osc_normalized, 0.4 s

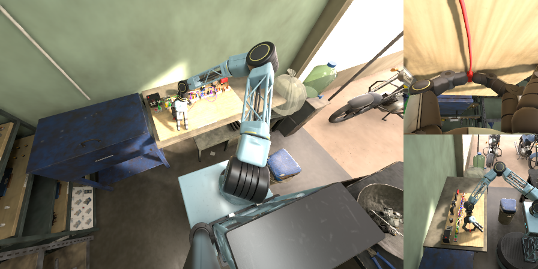R 677 161 23, -13 44 -89, -98 -19 4, 6, tips 0 -17 156, 30 127 155, 0 11 159, -30 119 162. Camera 4 181 856, 49 -17 -86, -33 -94 0

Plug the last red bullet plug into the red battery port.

[0.002, -0.001, 0.150, 0.000, 0.000, 0.000, 1.00, 0.000, 0.008, 0.000, 0.000, 0.000, 0.000, 0.000, -0.012, -0.003, 0.000, -0.060, 0.041]
